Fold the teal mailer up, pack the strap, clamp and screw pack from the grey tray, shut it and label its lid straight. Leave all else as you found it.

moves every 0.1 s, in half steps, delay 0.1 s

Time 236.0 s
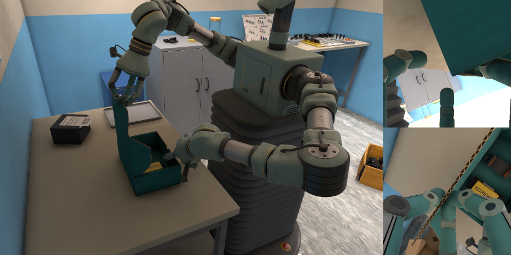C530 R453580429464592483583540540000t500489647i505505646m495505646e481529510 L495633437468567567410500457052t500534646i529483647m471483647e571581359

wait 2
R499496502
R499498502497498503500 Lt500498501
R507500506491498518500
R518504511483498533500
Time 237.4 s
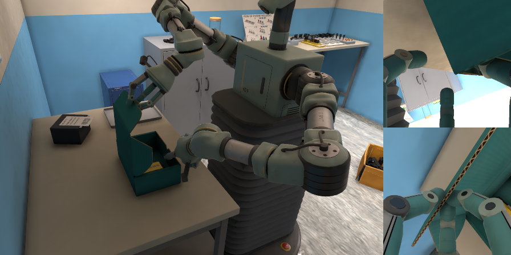C530 R461585433428559465553581526000t500490646i505504646m495504645e481526516 L495633438468567567410500457052t500535647i529483647m471483647e571581359

R511554507 Lt500496498
R512552507499500502500 Lt500496498
R509548506508500486500
R503546505513500475500t500522487 Lt500496499
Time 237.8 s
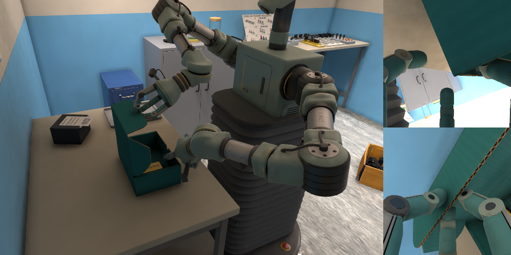C530 R462592433420546461541589520000t500491645i505504646m495504645e482528510 L495633438468567567410500457051t500534646i529483647m471483647e571581359

R496544501520500464500t500520488i475483478m524484479
R490548499522500458500t500517491i479485483m520485484
R486550496525500455500t500514494i484488487m515488488
R483550495522500456500t500512496i489490491m511490492
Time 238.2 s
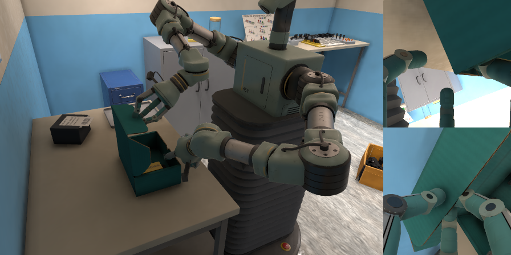C530 R463596433427558464552582525003t500488645i505506647m495507646e479532512 L495632438468567567410500457052t500535646i529483647m471483647e571581359

R485542496520500464500t500513496i494493495m506493495
R485522496513500475500 Lt500496500
R494508500i492495495m507496495
Rt500506498i491495495m508495495
